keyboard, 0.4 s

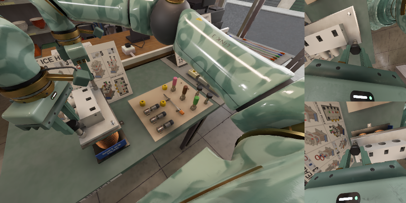R -241 268 361, 1 100 1, 57 0 -82, 29. L -213 270 152, 0 100 -1, 5 -1 -100, 29. Base. Camera 515, 0 76 65, 100 0 0

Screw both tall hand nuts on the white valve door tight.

R> d1 z11 L> d1 z11
